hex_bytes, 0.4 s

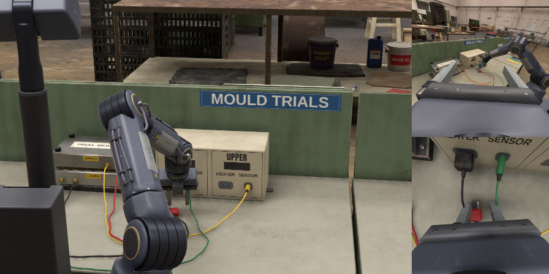R -95 885 1868, -2 91 41, 100 0 4, 42. L -622 500 1588, 86 7 51, 51 -4 -86, 110. Base. Camera 921, 0 34 94, 100 1 0

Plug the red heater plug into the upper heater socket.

70875578F800800800850800800800800800800000800800800
